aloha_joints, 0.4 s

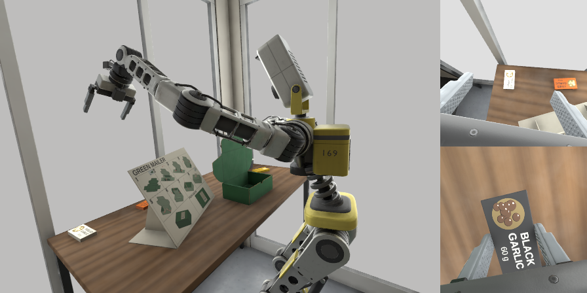R joints 94 49 -108 64 -74 75 -68, 545 -359 73, 3 12 -99, 98 -17 0, 57. L joints 122 45 -85 52 -99 86 -11, 611 420 459, 66 8 -75, -19 -95 -27, 110. Torso joints 373. Base. Camera -96 861 438, 50 -85 -17, -87 -49 -7
[2.127, 0.782, -1.475, 0.903, -1.729, 1.495, -0.195, 1.00, 1.643, 0.850, -1.879, 1.117, -1.297, 1.311, -1.180, 0.52, 0.373, 0.000, 0.000, 0.000]

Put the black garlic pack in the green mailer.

[2.128, 0.781, -1.475, 0.902, -1.729, 1.496, -0.196, 1.00, 1.909, 0.989, -1.870, 1.372, -1.284, 1.532, -1.039, 0.50, 0.373, 0.000, 0.000, 0.000]
